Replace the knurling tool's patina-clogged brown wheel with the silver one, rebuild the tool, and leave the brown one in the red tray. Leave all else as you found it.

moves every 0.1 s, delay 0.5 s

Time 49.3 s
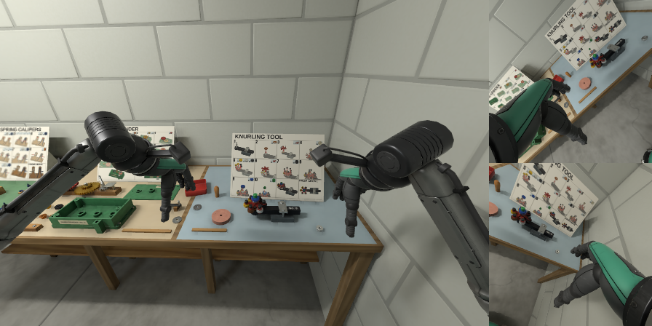C527 R555570332500600501522499598096t515488623i521606624m504606625r487607622l472604602e590582263 L460569340499600500477499403096t515512623i521394624m504394625r487393622l472396602e392565279 E513523

hold
B501502501
B504509502
B508518504
R497500502 B513528507
B516537510
B520545511
B523551513
B525557515
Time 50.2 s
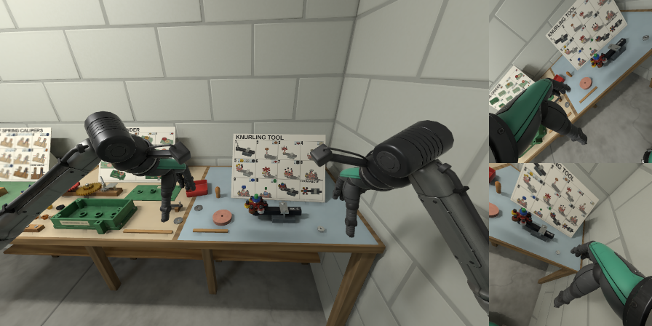C527 R555570332500600501522499598096t515488623i521606624m504606625r487607622l472604602e588582264 L459569340499600500477500403096t515512623i521394624m504394625r488393622l472396602e391566280 E513523

B527561516
B528565516
B529567517
B529567517
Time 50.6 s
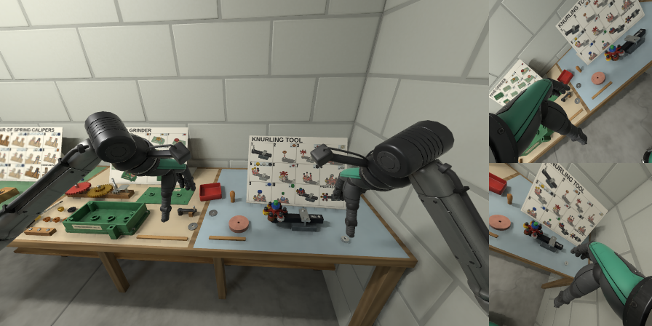C527 R555570332500600501522499598096t515488623i521606624m504606625r487607622l472604602e589582263 L459569340499600500478500403096t515512623i521394624m504394625r488393622l472396602e392565279 E513523

B529565517
L501499499 B528563516
B526559515
B524553513
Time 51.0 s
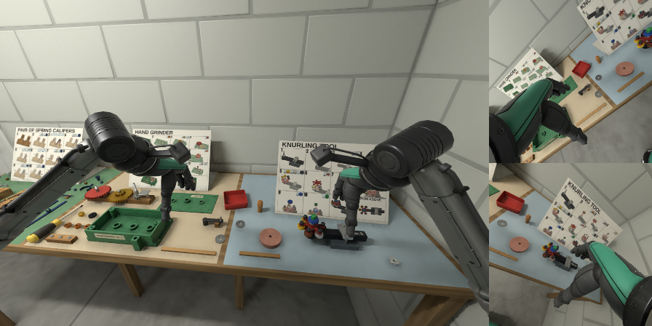C527 R555570331500600501522499598096t515488623i521606624m504606625r487607622l472604602e589582262 L459569340499600500478499403096t515512623i521394624m504394625r487393622l472396602e392565279 E513523

B521546512
B517539510
B513531508
B510522505
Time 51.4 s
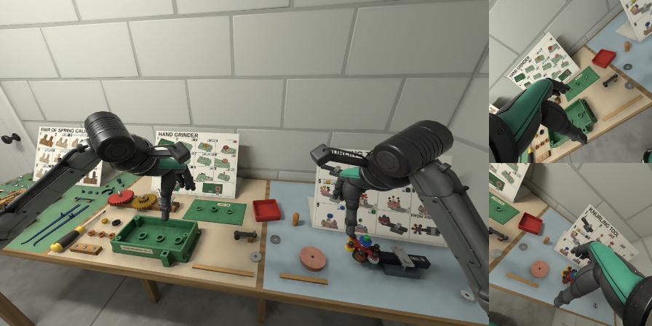C527 R555570331500600501522499598096t515488623i521606624m504606625r487607622l472604602e590582262 L460569340499600500477499403096t515512623i521394624m504394625r487393622l472396602e392565278 E513523

B506512503
hold
hold
hold
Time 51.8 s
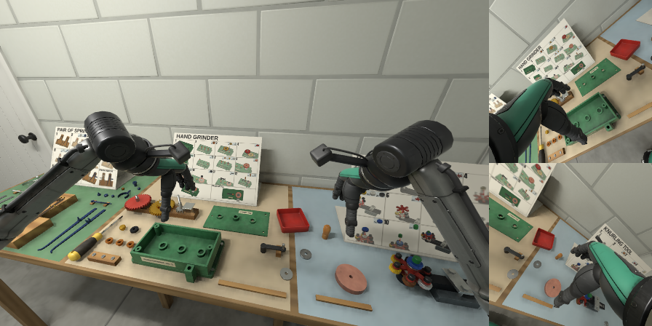C527 R555570331500600501522499598096t515488623i521606624m504606625r487607622l472604602e592582261 L460569339499600499478499403096t515512623i521394624m504394625r487393622l472396602e394565277 E513523

hold
hold
hold
hold
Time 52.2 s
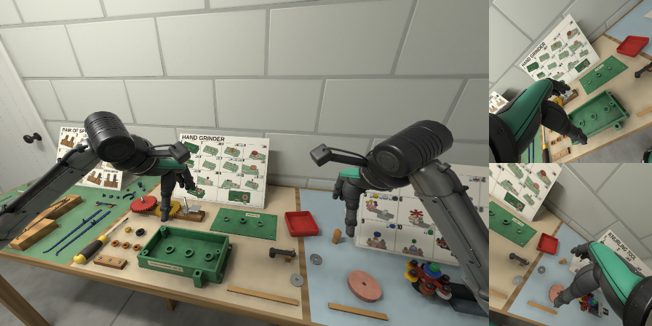C527 R555570331500600501522499598096t515488623i521606624m504606625r487607622l472604602e590582262 L459569340499600500478499403096t515512623i521394624m504394625r488393622l472396602e392565279 E513523

hold
E498500
E483504
E454510
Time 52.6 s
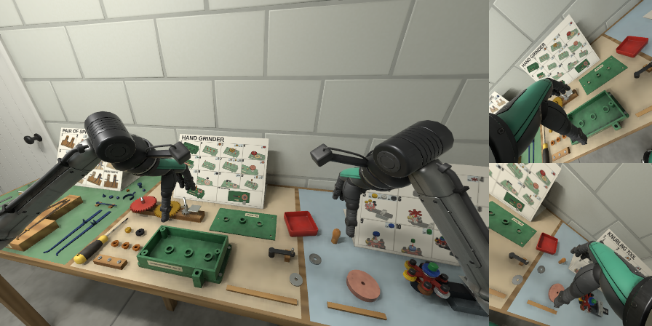C527 R555570331500600501522499598096t515488623i521606624m504606625r487607622l472604602e590582262 L460569340499600500478499403096t515512623i521394624m504394625r487393622l472396602e392565279 E513523

E418519
E386526
E367530
E364530
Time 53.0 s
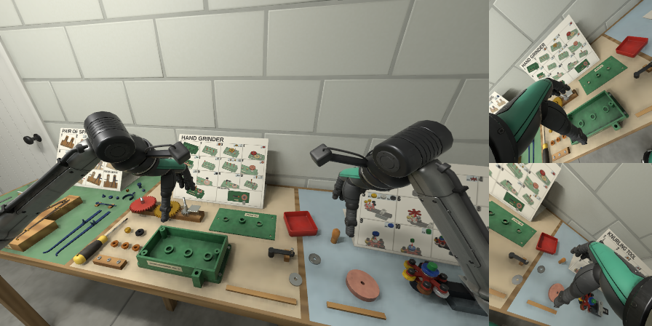C527 R554570332500600501521499598096t515488623i521606624m504606625r487607622l472604602e589582264 L458569339499600500479499402096t515512623i521394624m504394625r487393622l472396602e391565278 E513523

E377527
E405521
E442513
hold
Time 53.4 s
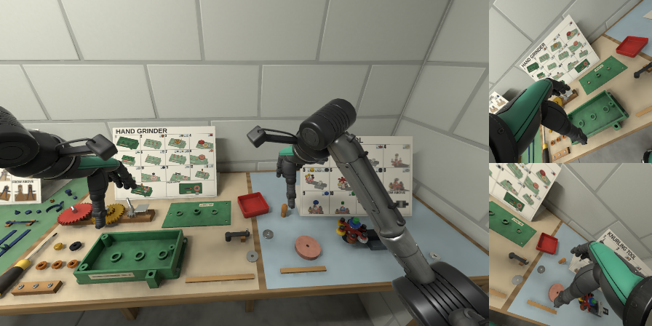C532 R509568345500600501482499598096t515488623i521606624m504606625r487607622l472604602e568580295 L418567315499600499518499402096t515512623i521394624m504394625r487393622l472396602e380563232 E490528

hold
hold
hold
hold
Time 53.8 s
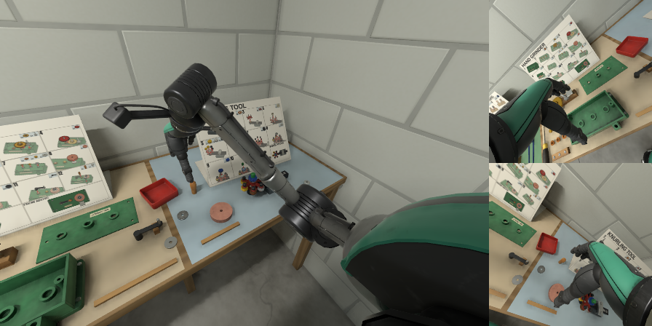C537 R458566338499600501441499581096t515488623i521606624m504606625r487607622l472604602e532578318 L388565271500600499558499419096t515512623i521394624m504394625r487393622l472396602e390561180 E464534

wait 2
R500501501500499500500
R501503504501497499500e507497504
R503507508502493497500e515494508
R504511512503490496500e522491511
R507515516503488495500e528488512
R511517519502486495500e535485513
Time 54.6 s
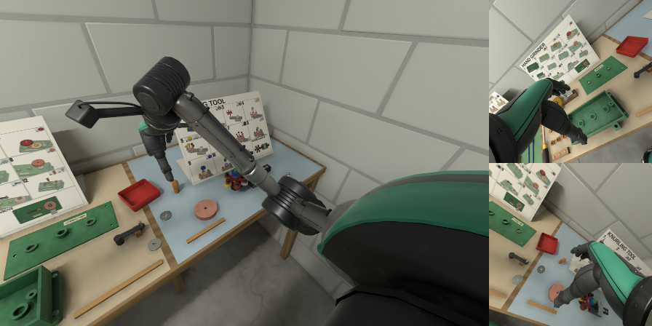C537 R454566336499600501438499579096t515488623i521606624m504606625r487607622l472604602e529578319 L387565267500600499561499421096t515512623i521394624m504394625r487393622l472396602e392561176 E462534

R516520522501485494500e541481512
R521523524500486495500e546478510
R527522527499487496500e549474507
R532521528497489498500e551472504
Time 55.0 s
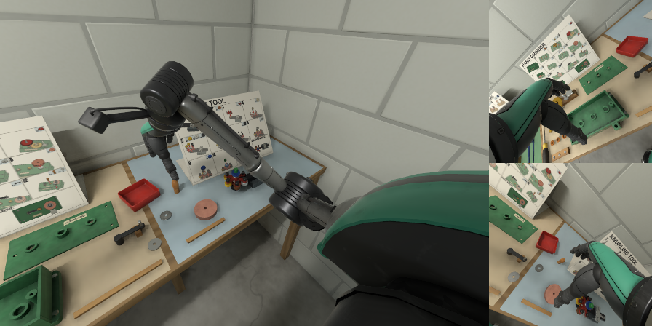C537 R455569340504600504430500571096t515488623i521606624m504606625r487607622l472604602e537575323 L387565267500600499561499421096t515512623i521394624m504394625r487393622l472396602e392561176 E462534

R537518529496491500500e550469500
R540515529495494502500e550470495
R542509529496497504500e546469491
R542505527497500505500e541471488
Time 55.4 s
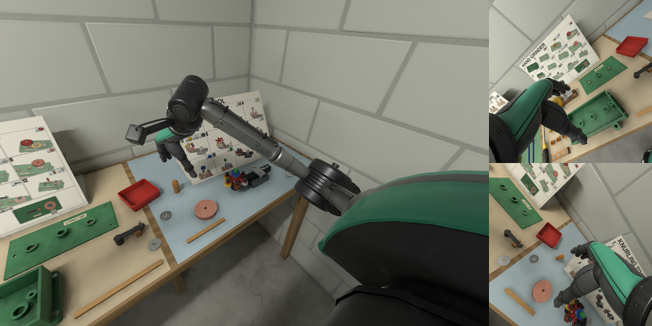C537 R462578349511599507417505556096t515488623i521606624m504606625r487607622l472604602e555566328 L387565267500600499561499421096t515512623i521394624m504394625r487393622l472396602e392561176 E462534

R540501525498502506500e536473486
R536498522498503506500e530477486
R531497519499503505500e524481487
R524497515500503504500
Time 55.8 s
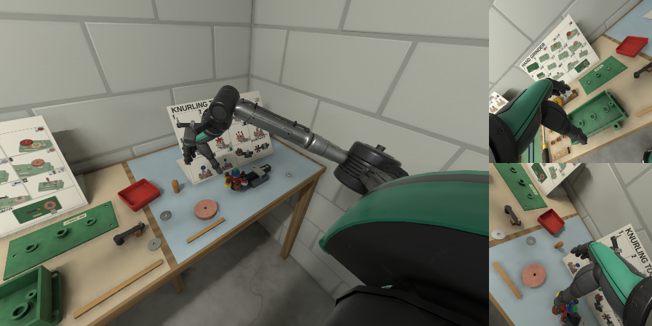C537 R475585359512599504412509546096t515488623i521606624m504606625r487607622l472604602e570557327 L387565267500600499561499421096t515512623i521394624m504394625r487393622l472396602e392561176 E462534

R515498509
R507498504500501501500
hold
hold
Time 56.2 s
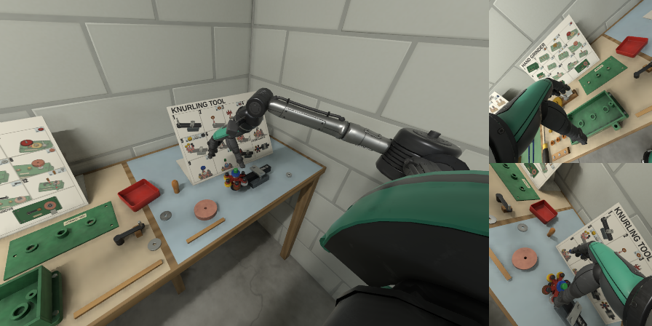C537 R492586371503600500412503548096t515488623i521606624m504606625r487607622l472604602e588544321 L387565267500600499561499421096t515512623i521394624m504394625r487393622l472396602e391561176 E462534

hold
hold
hold
Ri499500500m500491500r500498500
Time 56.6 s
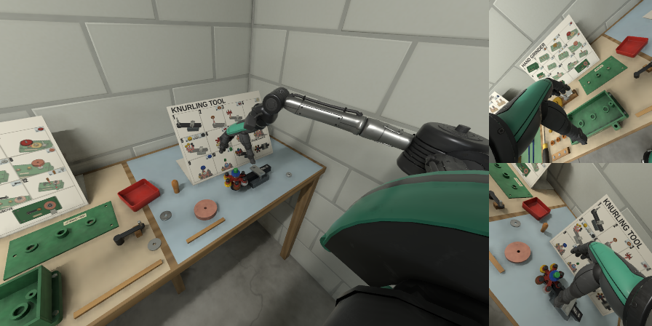C537 R497585374500600500413500550096t515488623i521606624m504606625r487607622l472604602e590542319 L387565267500600499561499421096t515512623i521394624m504394625r487393622l472396602e391561176 E462534

Ri497500500m500470494r500475500l501490505
Ri495500500m501448474r501445484l504460505
Ri495500500m502450454r502441458l507438483
Rm502471458r502463446l506449456
Rm501491476r501488463l503477457
Rl500498474
Rm500500498r500501497l500500494
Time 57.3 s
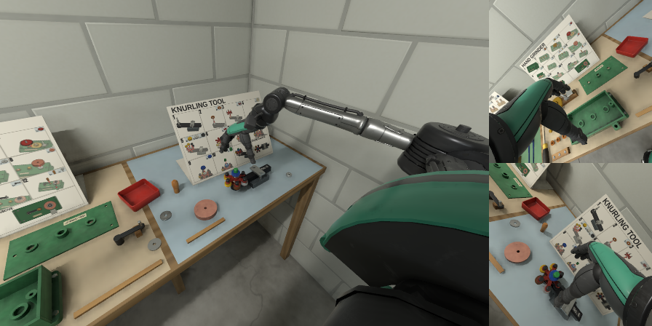C537 R498585374500600500413500550092t515488623i519606624m504584622r487590622l472598606e590542319 L387565267500600499561499421096t515512623i521394624m504394625r487393622l472396602e392561176 E462534

Rm500500499r500501499l501500498
Rl501500498
Rl501500498
R500500500t500502501i500492502l500501498
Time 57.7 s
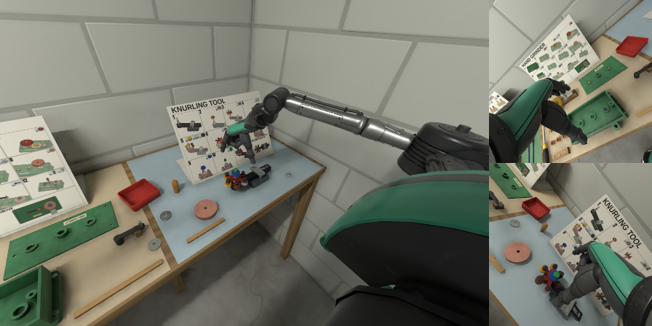C537 R498585374500600500413500550072t515488623i515605624m506544576r490540568l479538565e590542319 L387565267500600499561499421096t515512623i521394624m504394625r487393622l472396602e392561176 E462534

R500502500t500507502i500487502
R500504500t500512501i500484497
R500505500t500513501i500488494
R500506500501500501500i500490487
R500506500i501489486
R500505500t500501497i501490489
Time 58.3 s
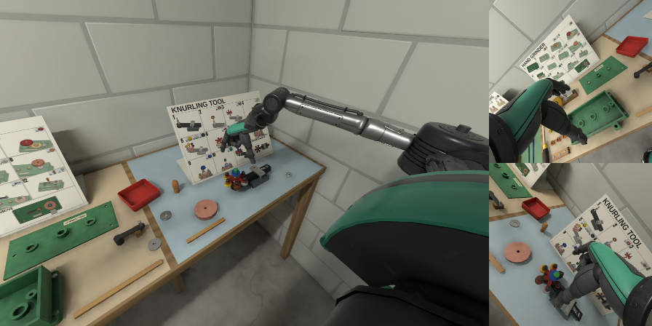C537 R497585374500600500413500550068t515489623i515601625m506544574r490541566l479539560e590542319 L387565267500600499561499421096t515512623i521394624m504394625r487393622l472396602e392561176 E462534

R499505500t500505492i501490495
R499506500t500510485i501491499
R500506500t501511484i501495500
R500506500t501510489i501497500
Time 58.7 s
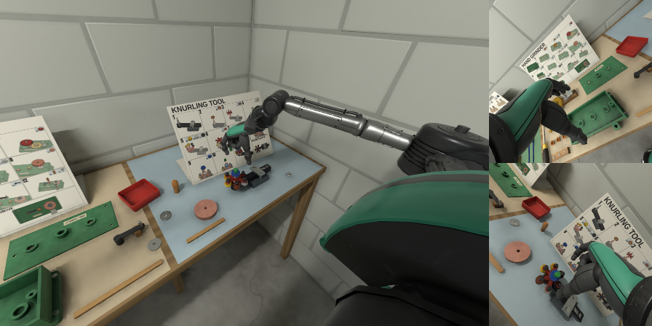C537 R497587374499600500413499550044t515503626i515582615m506544574r490541566l479539559e591542319 L387565267500600499561499421096t515512623i521394624m504394625r487393622l472396602e392561176 E462534

R500505500t501510495
R500505500500501501500t501510499i500499500
R500505501t500504499i501493498m500500499r500500499
R500505500t500496500i500499500m500499500
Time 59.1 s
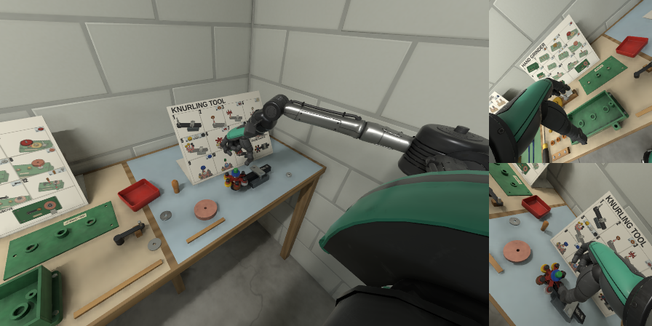C537 R497590374499600501413499550029t516512614i517569608m506544574r490541566l479539559e591543319 L387565267500600499561499421096t515512623i521394624m504394625r487393622l472396602e392561176 E462534

R499505500t500501500m500499500
R500504500501500500500t500507498i500496498m500500499
R500504500t501517494i502487493m500500497r500500497l500500497
R500504500t500501500i499502501m500501500r500500501l500500501
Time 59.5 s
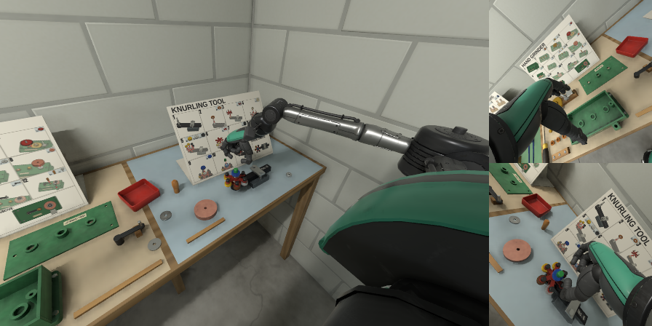C537 R497592375499600500414499550016t517524607i518567608m506544574r490541566l479539559e591543319 L387565267500600499561499421096t515512623i521394624m504394625r487393622l472396602e392561176 E462534

R499505500r500500501l500500501
R500505500500500501500t500493503
R500505500m500500501
R500504500i500501500l501500500
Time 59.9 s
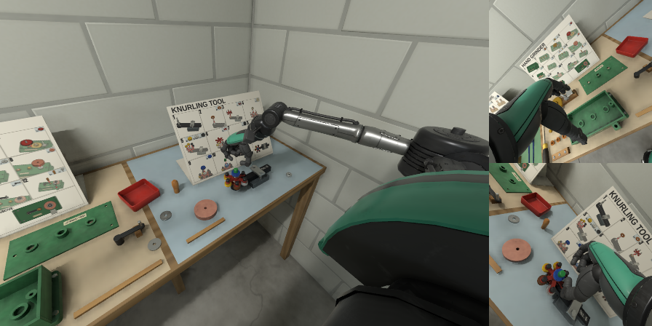C537 R497594375498600501414498551010t517528606i518563606m506543573r490541566l479539559e591543319 L387565267500600499561499421096t515512623i521394624m504394625r488393622l472396602e392561176 E462534

R500503500
R500501500
hold
hold
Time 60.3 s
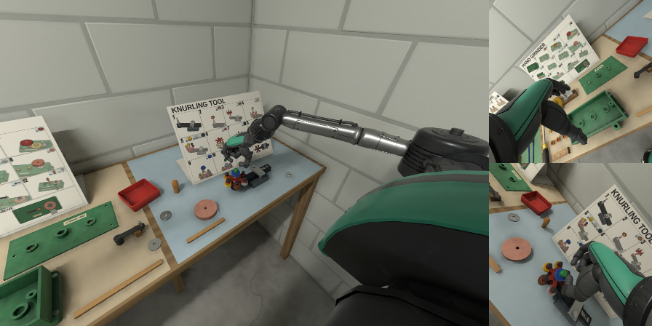C537 R497596375498600501414498550013t517527606i517566608m506544574r490540566l478539559e591544319 L387565267500600499561499421096t515512623i521394624m504394625r487393622l472396602e392561176 E462534

hold
R500507500
R501514500t500503500i500497500
R501517500t500505500i500495500
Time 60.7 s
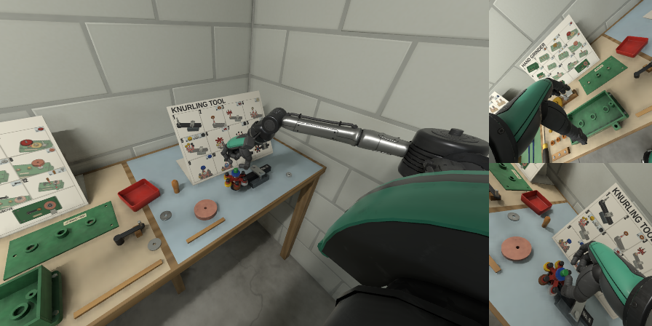C537 R497597375498600501414497551014t517527606i517567608m506544574r490541566l479539559e591544319 L387565267500600499561499421096t515512623i521394624m504394625r487393622l472396602e392561176 E462534

R501513500i500495500
R500508500i501495500
Rt500502500i501494500
Ri501494500
Rt500498500i500499499
R500500499t500501499i500498498m500500499r500500499l500500499
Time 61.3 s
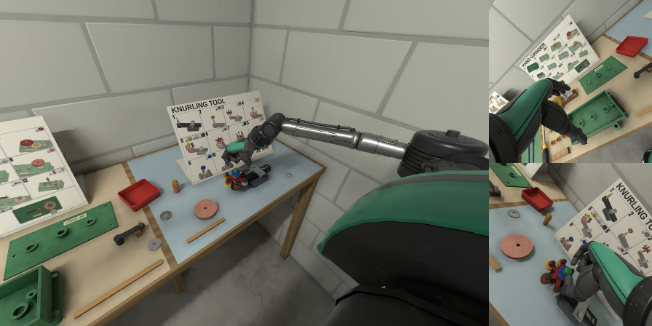C537 R497602375498600501414497551010t517529606i517565608m506544574r490541566l479539559e590545319 L387565267500600499561499421096t515512623i521394624m504394625r487393622l472396602e392561176 E462534

R500501499t501502499m500500497r500500497l500500497
R501502500t501503499i501496499
R500502500i501496498m500500497r500500497l501500497
Rt500502499m500500497r500500497l501501498
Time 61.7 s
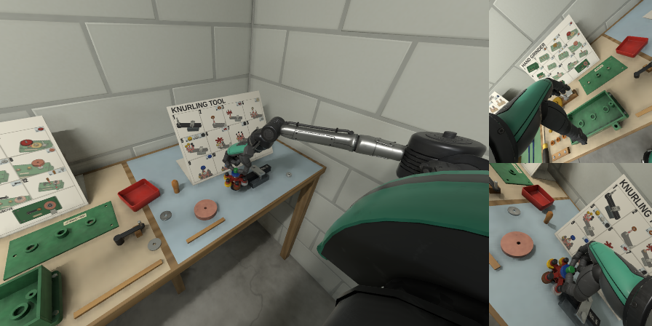C537 R497604375498600501414497551005t517531607i518559609m506544574r490541566l479539559e590545319 L387565267500600499561499421096t515512623i521394624m504394625r487393622l472396602e392561176 E462534

Rm500500497l500501498
R500501499i500496499m500500497r500501498l500501498
hold
Rt500504498i501494497r500501499
R500501500t501512494i503486492
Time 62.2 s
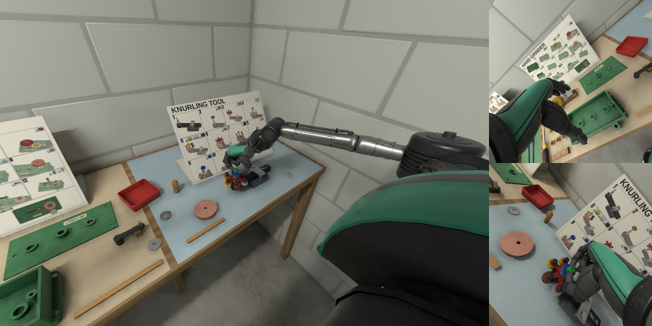C537 R497604375498600501414497550004t518533606i519559608m506544570r490540562l479539556e590546319 L387565267500600499561499421096t515512623i521394624m504394625r487393622l472396602e391561177 E462534

Rt503521488i505478485m500500499r500501499
Rt504525484i506475481m500501498r500501498l500500499
Rm500501497r500501497l500501498
R500499500t503526483i506474480
R500497500m500500498r500501498
R500495500l500500499
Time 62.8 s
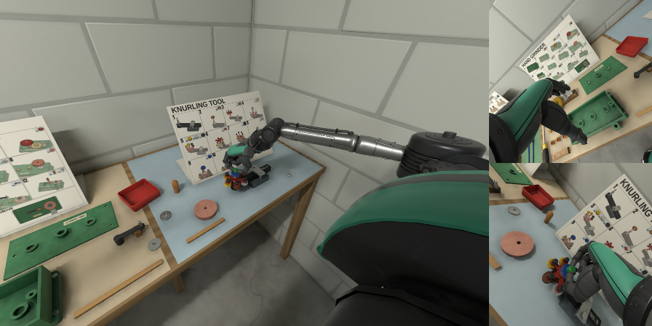C537 R497604375497600501414497550003t517533606i518559608m506544567r490541560l478541554e590546319 L387565267500600499561499421096t515512623i521394624m504394625r487393622l472396602e391561176 E462534

R500493500
R500491500
R500489499501500500500t504525482i507473478
R500492499
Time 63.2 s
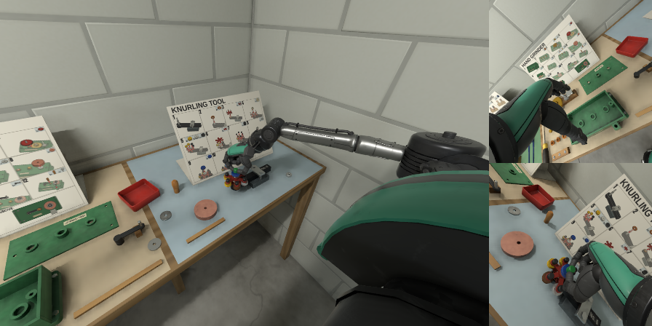C537 R497604375498600501414497550003t518534606i518559608m506545564r490543557l478542552e590546319 L387565267500600499561499421096t515512623i521394624m504394625r487393622l472396602e391561176 E462534

R500492500
R500491501
R500490500
R500493500
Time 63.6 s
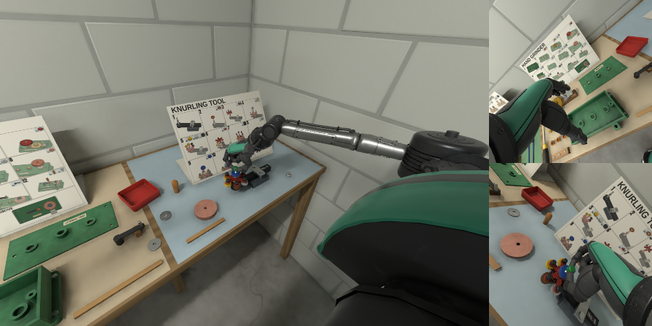C537 R497602375497600502414497550002t517535606i518559609m506545563r490543556l478541551e591545318 L387565267500600499561499421096t515512623i521394624m504394625r487393622l472396602e391561176 E462534

hold
hold
hold
R505500501500504500500t502522485i506476481m500501499
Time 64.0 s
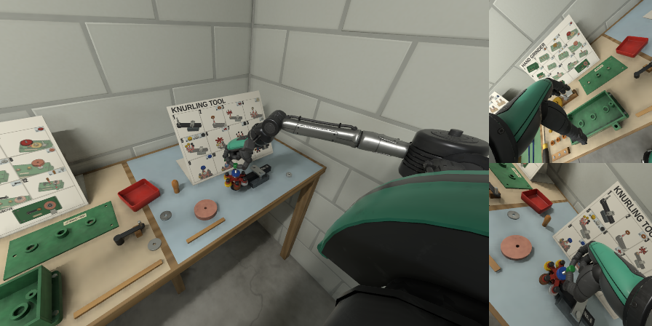C537 R497598375498600502414497550002t518534606i518559609m506545563r490543556l478541551e591544318 L387565267500600499561499421096t515512623i521394624m504394625r487393622l472396602e392561176 E462534

R510500503500510500500t502518489i505479485r499501499l500501499
R516500505500515500500t501514492i504482488m500501499
R518500505500518500500t500509495i503486492
R519501506500519500500t500508496i502488493
R519501506500519500500t500506497i502490494
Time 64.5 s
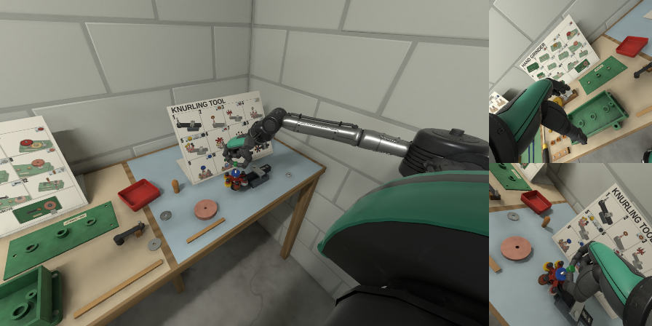C537 R497597375498600502414497551002t518534606i518559609m506545563r490543556l478541551e591544318 L387565267500600499561499421096t515512623i521394624m504394625r487393622l472396602e392561176 E462534

R519501507500519500500t500506497m500499500r500499500l501500501
R519500506500519500500t500505498i502491495
R519500506500520499500i502492496
R519500506500520499500t500504498
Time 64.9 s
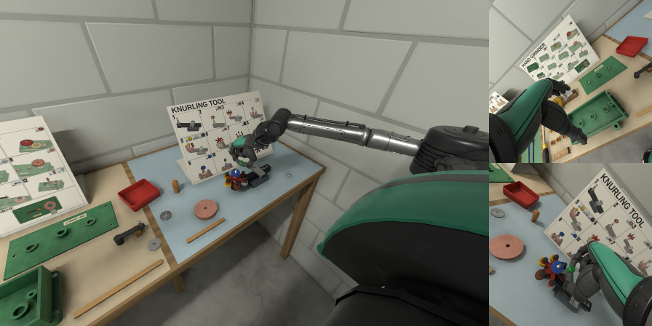C537 R503597377498600502427497568003t518534606i518559609m506546562r489544555l477542550e595540315 L387565267500600499561499421096t515512623i521394624m504394625r487393622l472396602e391561176 E462534

R519501506501519500500i501493496
R519501506501519500500
R519501506500519500500
R519500506500519499500t500503498m500500501
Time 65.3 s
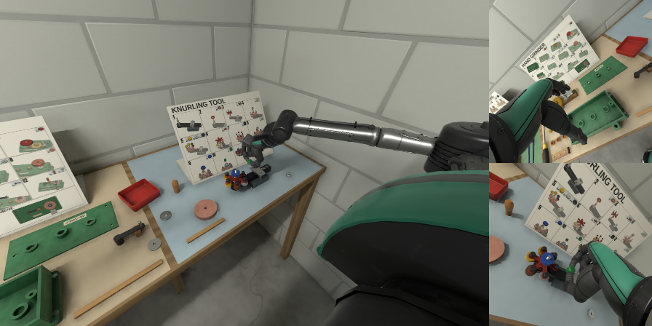C537 R511598380498600503448497585003t517533606i518558608m506545562r489543556l478542551e597537313 L387565267500600499561499421096t515512623i521394624m504394625r487393622l472396602e392561176 E462534

R519500506500519499500
R518501506500520500500
R518502506500520500500t500503499
R517503505500519499500
